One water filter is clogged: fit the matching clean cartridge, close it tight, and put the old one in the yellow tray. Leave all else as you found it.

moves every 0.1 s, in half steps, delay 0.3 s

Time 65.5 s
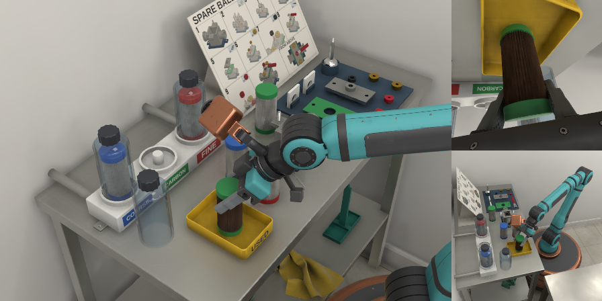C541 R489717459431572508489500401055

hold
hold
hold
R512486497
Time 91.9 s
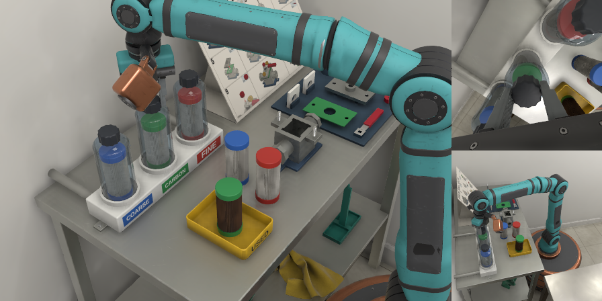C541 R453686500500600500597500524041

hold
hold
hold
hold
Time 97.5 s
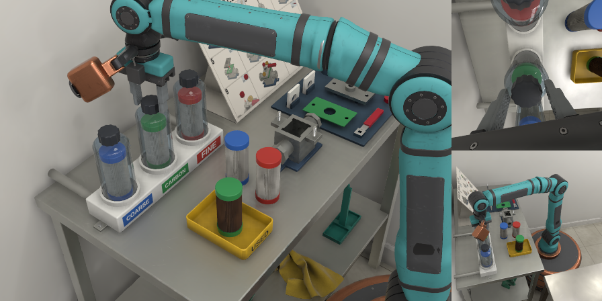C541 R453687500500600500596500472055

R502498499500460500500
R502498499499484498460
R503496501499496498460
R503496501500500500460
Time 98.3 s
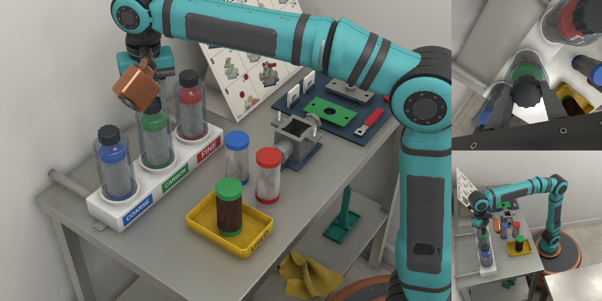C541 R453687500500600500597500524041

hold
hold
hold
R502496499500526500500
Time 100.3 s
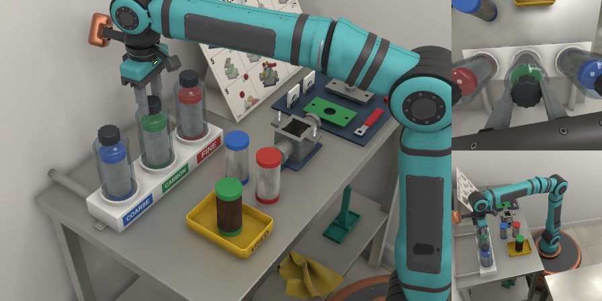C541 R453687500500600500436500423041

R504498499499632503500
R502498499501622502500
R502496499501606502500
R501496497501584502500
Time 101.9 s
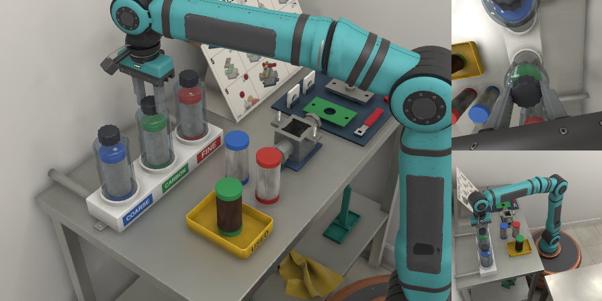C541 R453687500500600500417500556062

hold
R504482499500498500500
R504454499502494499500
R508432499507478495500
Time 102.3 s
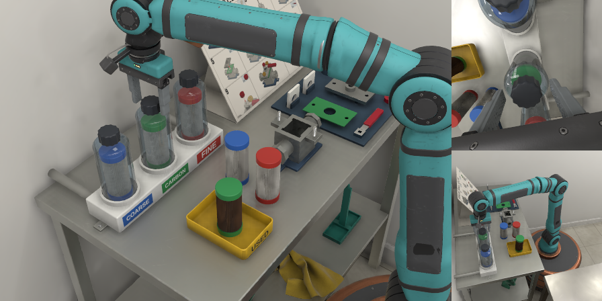C541 R453687500500600500418500557069

R519422499514456492500
R531430496522436491500
R542444492527426492500
R548462490530424495540
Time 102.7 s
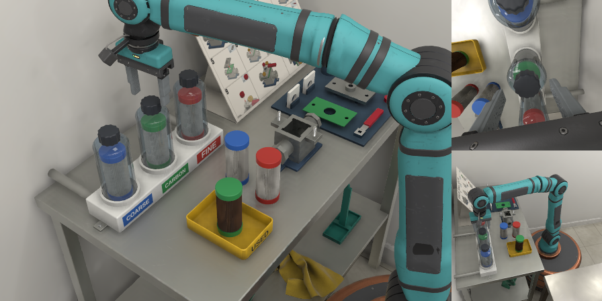C541 R454678500502600504412500547069

R549476489531424496540
R548486490530426501529
R546490491531426503500
R542492488529428508500
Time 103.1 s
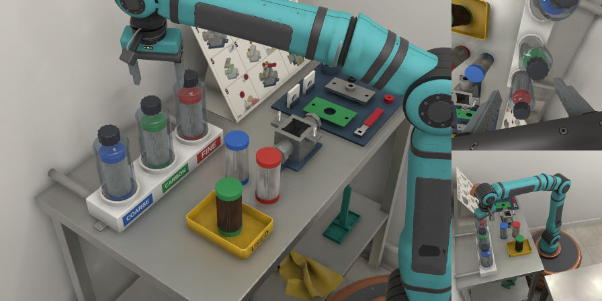C541 R461671499500598521400500504103

R542492486528428511500
R541492484525428514500
R540492482524430516500
R540492482521432520500
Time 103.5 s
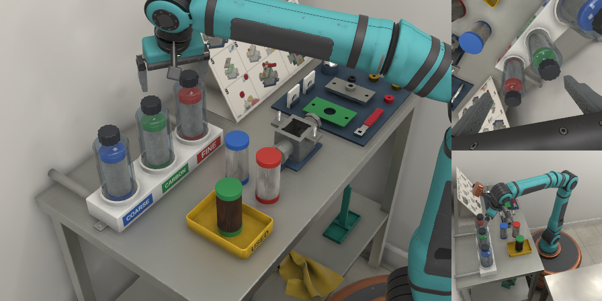C541 R468670497485592535408500460110

R541490479519432521500
R543490479517436521500
R544490476513440523500
R542492477510450520500
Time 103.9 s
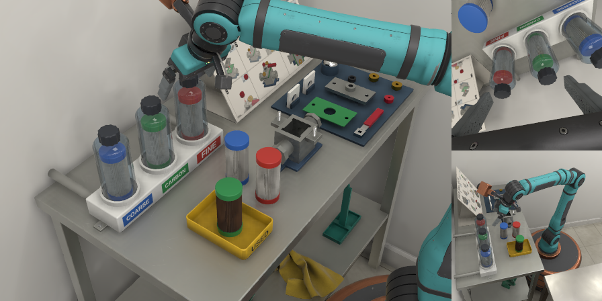C541 R474669494461585536433500426110

R539492478506460515500
R528494485504474509500
R516496492502486506500
R507498495
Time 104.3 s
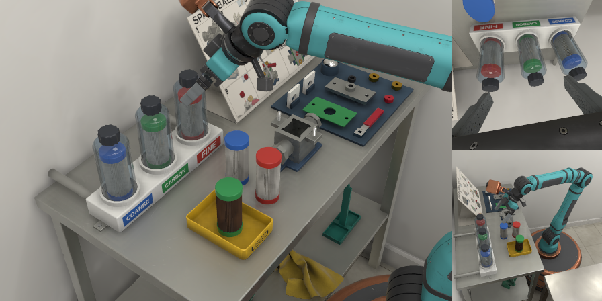C541 R482668490441577525460500408110

hold
hold
hold
hold
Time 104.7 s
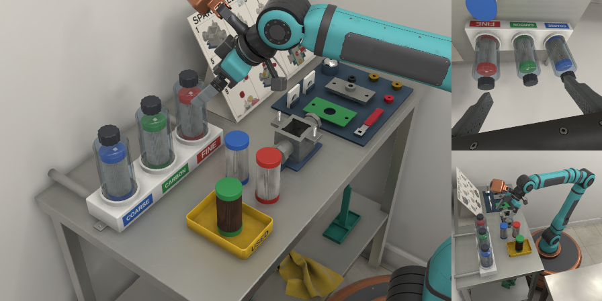C541 R483667489438575522466500406110

hold
R501500497
hold
hold
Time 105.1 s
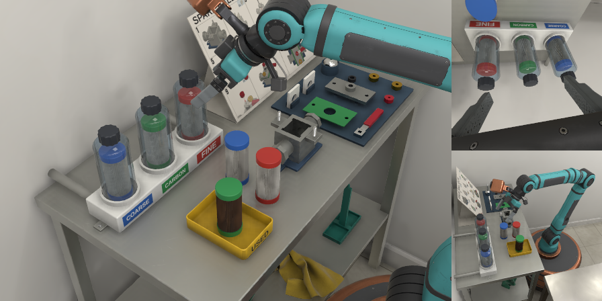C541 R483667489438575522466500406110

hold
hold
hold
hold
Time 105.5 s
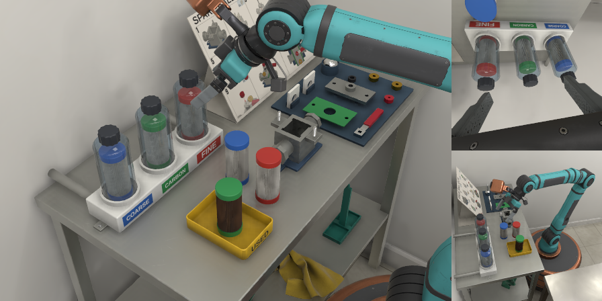C541 R483668489438575522466500406110

hold
hold
hold
hold
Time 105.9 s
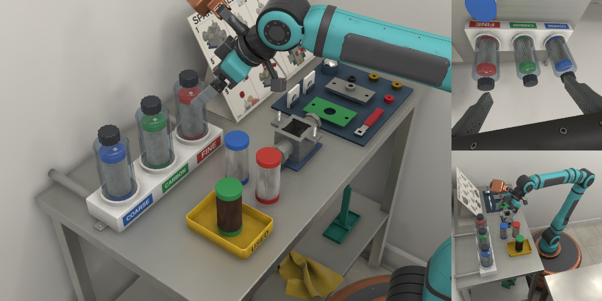C541 R483668489438575522466500406110

hold
hold
hold
hold
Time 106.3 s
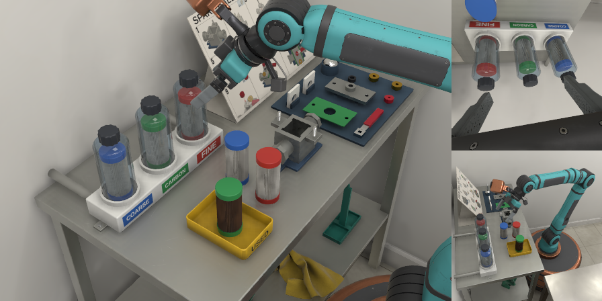C541 R483668489438575522466500406110

hold
hold
hold
hold
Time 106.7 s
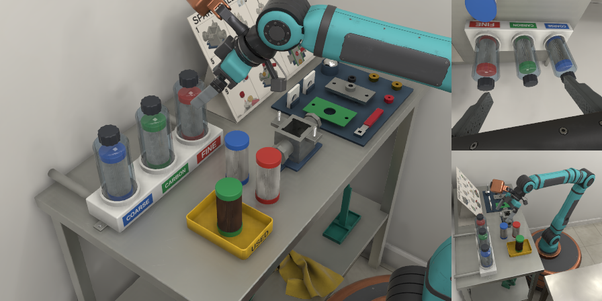C541 R483668489438575522466500406110

done
